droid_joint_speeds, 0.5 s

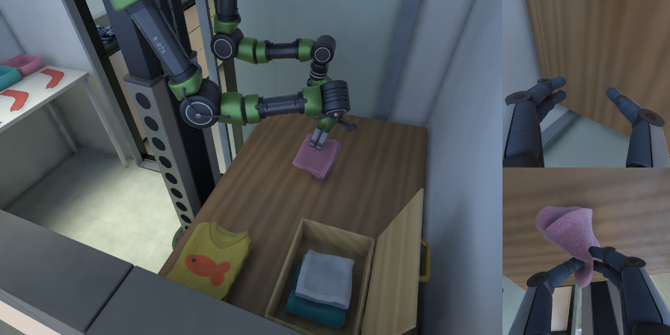R joints -27 11 85 41 -87 123, 433 53 159, -23 0 -97, 0 -100 0, 5, tips 0 -10 142, 12 11 144, -12 12 144. L joints 11 -16 111 -1 -104 -12, 413 274 138, 53 0 -85, -85 0 -53, 59, tips 0 39 146, 12 -38 147, -12 -37 147. Torso joints 795. Base. Camera 659 -713 813, -39 61 -69, 87 48 -7

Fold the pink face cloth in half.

[0.14, -0.14, 0.05, 0.07, 0.10, -0.25, 1.00, 0.000, 0.000, 0.000, 0.000, 0.000, 0.000, 0.000, 0.000, 0.000, 0.00, 0.00, 0.00, 0.00, 0.00, 0.00, 0.53, 0.000, 0.000, 0.000, 0.000, 0.000, 0.000, 0.000, 0.000, 0.000, 0.000, 0.000, 0.000, 0.000]
